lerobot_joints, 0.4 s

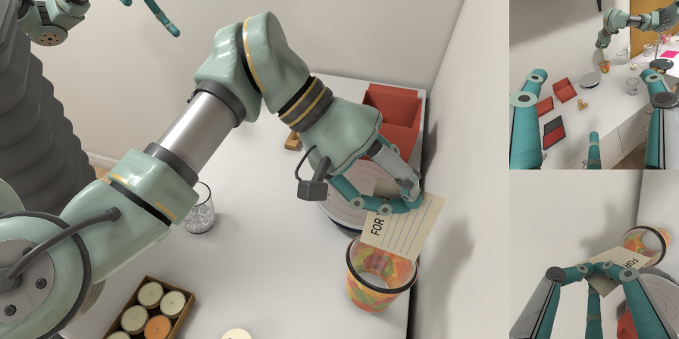R joints 40 46 -32 100 46 -112 -43, 605 -484 229, 55 -56 -62, 4 75 -65, 2, tips 0 -9 145, 7 3 145, -9 5 145. L joints 21 35 -10 125 -113 74 -126, 456 95 318, 34 -91 -24, -89 -40 23, 142, tips 0 82 147, 71 -41 147, -71 -41 147. Torso joints 481. Camera 346 -666 536, 26 68 -69, 92 -39 -4
{"right_j1.pos": 39.6, "right_j2.pos": 46.0, "right_j3.pos": -32.1, "right_j4.pos": 100.2, "right_j5.pos": 45.6, "right_j6.pos": -112.4, "right_j7.pos": -42.8, "right_grip.pos": 1, "right_thumb_x.pos": 0.0, "right_thumb_y.pos": -8.7, "right_thumb_z.pos": 144.9, "right_index_x.pos": 6.9, "right_index_y.pos": 2.9, "right_index_z.pos": 145.0, "right_middle_x.pos": -9.1, "right_middle_y.pos": 4.9, "right_middle_z.pos": 145.3, "left_j1.pos": 20.6, "left_j2.pos": 34.8, "left_j3.pos": -10.0, "left_j4.pos": 124.6, "left_j5.pos": -112.8, "left_j6.pos": 74.0, "left_j7.pos": -125.6, "left_grip.pos": 100, "left_thumb_x.pos": 0.0, "left_thumb_y.pos": 82.0, "left_thumb_z.pos": 146.6, "left_index_x.pos": 71.1, "left_index_y.pos": -41.0, "left_index_z.pos": 146.5, "left_middle_x.pos": -71.1, "left_middle_y.pos": -41.0, "left_middle_z.pos": 146.5, "t1.pos": 481.0}

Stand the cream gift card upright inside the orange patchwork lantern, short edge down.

{"right_j1.pos": 37.8, "right_j2.pos": 46.0, "right_j3.pos": -33.6, "right_j4.pos": 97.9, "right_j5.pos": 43.3, "right_j6.pos": -107.5, "right_j7.pos": -43.8, "right_grip.pos": 0, "right_thumb_x.pos": 0.0, "right_thumb_y.pos": -5.3, "right_thumb_z.pos": 143.2, "right_index_x.pos": 0.9, "right_index_y.pos": 1.9, "right_index_z.pos": 142.0, "right_middle_x.pos": -3.1, "right_middle_y.pos": 1.7, "right_middle_z.pos": 142.2, "left_j1.pos": 20.6, "left_j2.pos": 34.8, "left_j3.pos": -10.0, "left_j4.pos": 124.6, "left_j5.pos": -112.8, "left_j6.pos": 74.0, "left_j7.pos": -125.6, "left_grip.pos": 100, "left_thumb_x.pos": 0.0, "left_thumb_y.pos": 82.0, "left_thumb_z.pos": 146.6, "left_index_x.pos": 71.1, "left_index_y.pos": -41.0, "left_index_z.pos": 146.5, "left_middle_x.pos": -71.1, "left_middle_y.pos": -41.0, "left_middle_z.pos": 146.5, "t1.pos": 481.0}
